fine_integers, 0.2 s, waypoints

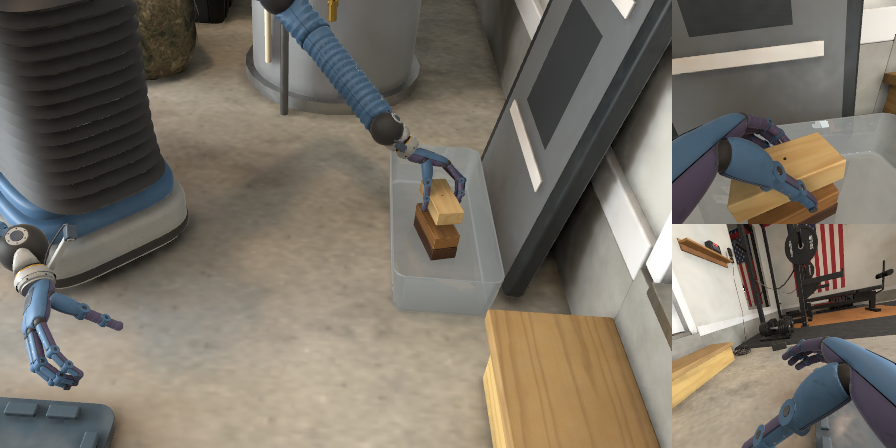R 719 -261 308, 77 39 -51, 55 -80 23, 116, tips 15 -27 139, 23 111 142, 6 111 142, -11 112 137. L 697 675 144, 59 -21 -78, -48 -87 -13, 74, tips 15 5 145, 23 -84 142, 6 -84 142, -11 -83 138. Camera 1478 -483 1191, -54 54 -64, 67 74 5
71882,-26114,30840,-24657,-9473,-15064,11620,1505,-2703,13872,2303,11073,14223,604,11097,14214,-1054,11152,13746,69727,67547,14423,28081,-8015,10296,7422,1452,514,14469,2281,-8439,14238,623,-8377,14230,-1099,-8323,13789

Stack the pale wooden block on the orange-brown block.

71898,-26113,30874,-24558,-9640,-14959,11620,1502,-2701,13873,2305,11069,14224,607,11094,14215,-1056,11148,13747,69591,67660,13375,28139,-7948,10290,5852,1604,-1281,14788,2197,-6929,14032,623,-7622,14031,-1081,-7900,13732
